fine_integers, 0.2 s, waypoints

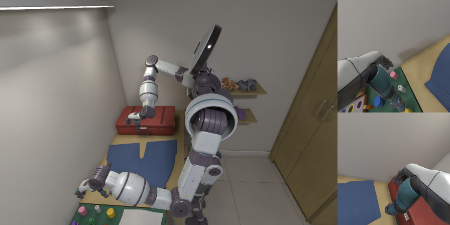R 545 -170 253, 25 -9 -96, 84 -47 27, 80, tips 22 8 154, 30 108 155, 6 108 154. L 654 348 157, 0 0 -100, -100 0 0, 119, tips 21 13 152, 30 -130 154, 6 -130 154. Base. Camera 121 803 1056, 10 -82 -56, -99 -9 -6
54530,-17030,25328,25168,14800,2502,8009,2159,777,15363,2979,10824,15486,586,10828,15444,65434,34838,15670,22214,-22215,16,11900,2134,1347,15195,2996,-12957,15361,581,-13009,15448,0,0,0

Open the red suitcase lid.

54870,-17128,23950,23733,16473,2966,8052,2174,733,15362,2978,10815,15490,586,10854,15446,65409,34843,15615,22214,-22212,0,11900,2134,1347,15195,2996,-12955,15362,581,-13005,15450,-4,4,0
